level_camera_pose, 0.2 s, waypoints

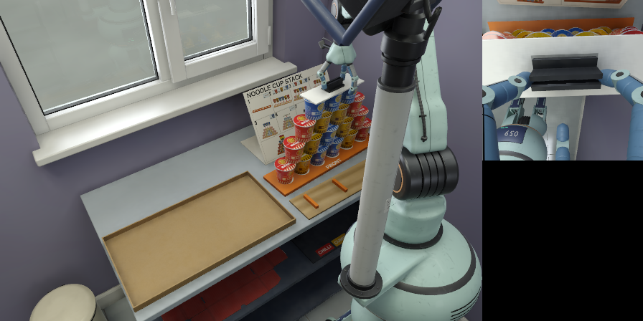R 305 658 1167, 3 100 0, 100 -2 8, 89, tips 0 -46 147, 46 28 147, -50 29 147. Base. Camera 1014, -3 65 76, 100 4 0
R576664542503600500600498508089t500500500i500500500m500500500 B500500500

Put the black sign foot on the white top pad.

R576663542502600500600498508091t500498500i502501500m498501500
